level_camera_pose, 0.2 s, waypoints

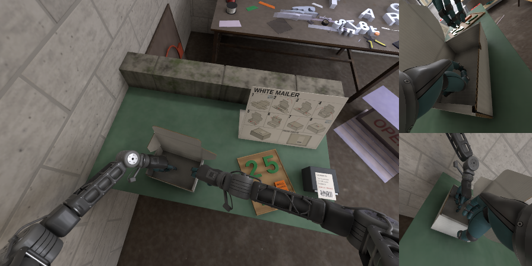R 5 768 126, -20 97 11, -86 -23 45, 42, tips 15 18 124, 24 75 125, 6 75 125, -10 40 66. L -188 868 189, 0 100 0, -99 0 -17, 0, tips 33 -78 95, 29 -110 121, 5 -40 64, -10 -38 59. Base. Head -5 66. Camera 1738, 0 91 41, 100 0 0
R501692281480597511414477545042t500500500i500500500m500500500r500500500 L453717297500600500401500483000t500500500i500500500m500500500r500500500 B500500500 E500500

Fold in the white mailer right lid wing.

R508688277484598511420481557042 L453720296495600499402495483000t500499500i498509503
